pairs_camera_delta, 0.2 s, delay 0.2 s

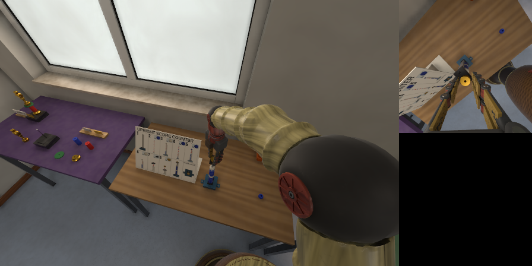R 69 122 781, 0 65 76, 58 62 -53, 35. Camera 991, 0 -65 -76

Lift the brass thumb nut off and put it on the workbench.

position x=+1 y=+0 z=+1 rotation rx=+0.3 ry=+33.5 rz=+39.7
